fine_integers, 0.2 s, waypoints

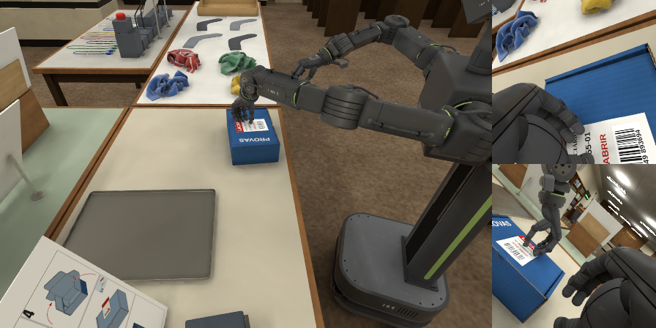R 542 -136 172, 34 25 -91, 74 53 42, 20, tips 12 23 104, 20 56 105, 5 55 105, -9 34 55, -18 33 50. L 680 61 95, -16 1 -99, -80 58 14, 20, tips 13 -23 104, 18 -56 106, 3 -56 105, -10 -57 102, -23 -58 92. Base. Camera 398 902 642, 25 -72 -65, -94 -33 1
54233,-13588,17209,13157,25781,5722,1987,1246,2307,10429,1967,5566,10543,485,5543,10487,-861,3413,5526,-1806,3287,4990,67993,6121,9462,13729,-26693,-1283,2017,1271,-2292,10406,1777,-5574,10574,296,-5564,10515,-1017,-5651,10236,-2319,-5789,9176,0,0,0

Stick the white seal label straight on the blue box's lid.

54233,-13558,17197,13213,25734,5717,1981,1237,2288,10449,1997,5536,10537,482,5468,10511,-863,3412,5523,-1785,3291,4940,64826,4349,9194,13708,-26665,-1256,2179,1229,-2303,10471,1775,-5552,10532,301,-5805,10615,-1019,-5721,10234,-2323,-5775,9175,17,-72,-7
